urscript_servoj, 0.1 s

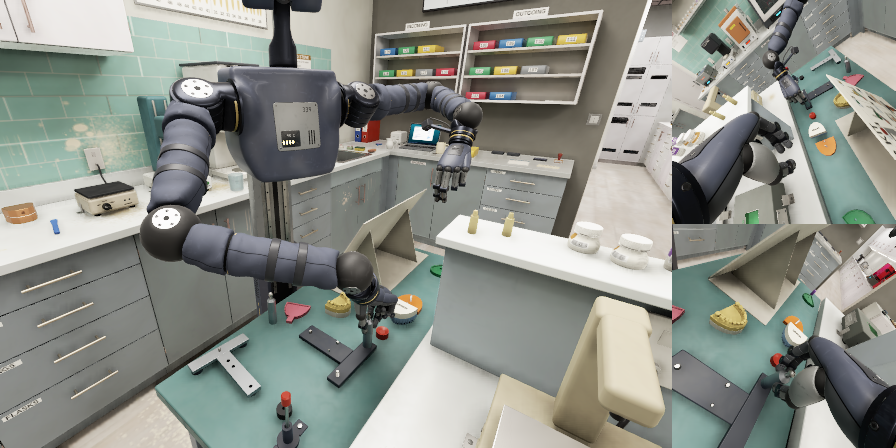R joints 54 24 -81 82 91 -60 -65, 439 -4 78, 0 -1 -100, -37 93 -1, 14, tips 16 33 124, 23 62 125, 6 61 125, -10 40 62, -21 40 56. L joints 48 97 -55 129 112 -50 -40, 359 299 310, 0 0 -100, -44 90 0, 16, tips 15 -32 124, 23 -62 125, 6 -63 125, -10 -40 66, -21 -39 59. Torso joints 906. Base. Camera 867 -377 566, -77 51 -39, 55 84 1
servoj([0.9344, 0.4222, -1.4223, 1.4348, 1.5960, -1.0434, -1.1407]) # right
rq_move(217) # right
set_thumb([0.016, 0.033, 0.124]) # right
set_index([0.023, 0.062, 0.125]) # right
set_middle([0.006, 0.061, 0.125]) # right
set_ring([-0.010, 0.040, 0.062]) # right
set_little([-0.021, 0.040, 0.056]) # right
servoj([0.8379, 1.6944, -0.9663, 2.2580, 1.9570, -0.8801, -0.6896]) # left
rq_move(212) # left
set_thumb([0.015, -0.032, 0.124]) # left
set_index([0.023, -0.062, 0.125]) # left
set_middle([0.006, -0.063, 0.125]) # left
set_ring([-0.010, -0.040, 0.066]) # left
set_little([-0.021, -0.039, 0.059]) # left
set_torso([0.906])
set_base([0.000, 0.000, 0.0000])

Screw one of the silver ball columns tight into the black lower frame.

servoj([0.8324, 0.5105, -1.3632, 1.6296, 1.2540, -0.8634, -0.5624]) # right
rq_move(254) # right
set_thumb([0.017, 0.046, 0.120]) # right
set_index([0.023, 0.057, 0.123]) # right
set_middle([0.006, 0.056, 0.123]) # right
set_ring([-0.010, 0.040, 0.060]) # right
set_little([-0.021, 0.040, 0.055]) # right
servoj([0.8366, 1.6966, -0.9689, 2.2586, 1.9566, -0.8763, -0.6927]) # left
rq_move(213) # left
set_index([0.023, -0.063, 0.126]) # left
set_middle([0.006, -0.063, 0.126]) # left
set_torso([0.907])
set_base([0.000, 0.000, 0.0001])
